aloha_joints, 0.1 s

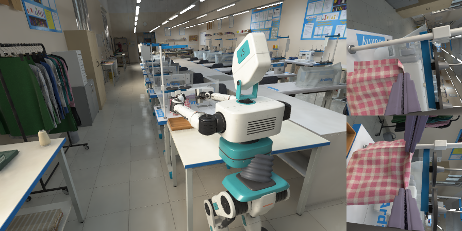R joints 85 -6 -77 21 -103 14 -83, 857 37 234, 87 44 -24, 28 -3 96, 2. L joints 93 16 -103 46 -146 27 161, 870 163 234, 96 -6 -28, 28 -3 96, 2. Torso joints 271. Base. Camera -758 658 743, 89 -26 -37, -30 -95 -5
[1.629, 0.278, -1.799, 0.810, -2.541, 0.478, 2.808, 0.01, 1.480, -0.104, -1.338, 0.363, -1.793, 0.242, -1.452, 0.01, 0.271, 0.000, 0.000, 0.000]

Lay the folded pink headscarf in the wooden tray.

[1.609, 0.263, -1.786, 0.777, -2.601, 0.457, 2.847, 0.00, 1.469, -0.182, -1.181, 0.205, -1.594, 0.233, -1.834, 0.00, 0.272, 0.000, 0.000, 0.000]
